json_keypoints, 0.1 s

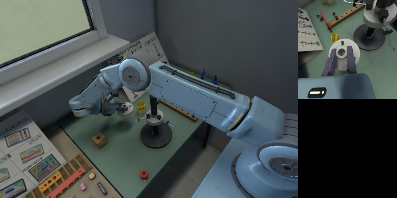R 624 57 161, -32 -79 -53, -93 38 -1, 25. Base. Camera 126 354 738, 54 -49 -69, -73 -68 -8
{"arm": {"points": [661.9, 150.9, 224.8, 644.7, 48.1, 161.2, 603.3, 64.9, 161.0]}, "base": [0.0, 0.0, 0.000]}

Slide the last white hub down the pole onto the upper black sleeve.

{"arm": {"points": [645.1, 148.4, 283.8, 616.4, 49.5, 221.3, 597.9, 57.1, 221.1]}}
